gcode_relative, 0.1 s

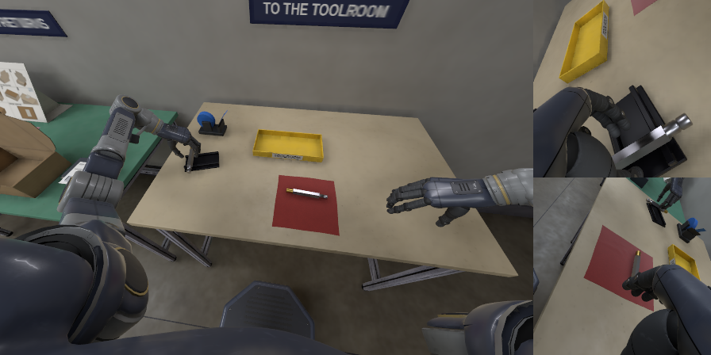R 357 -335 150, 1 6 -100, 18 98 6, 96, tips 15 -12 123, 21 106 124, 4 106 125, -13 107 122, -28 104 102. L 564 399 53, 1 -5 -100, -30 95 -6, 42, tips 15 -18 125, 24 -75 125, 6 -75 126, -10 -40 66, -21 -39 59. Base. Head 9 53. Camera 107 11 569, 60 9 -80, 15 -99 0

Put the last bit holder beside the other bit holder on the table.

T2 G91 G1 X-0.3 Y0.4 Z-6.9 A0.0 B0.0 C0.0 S42.2
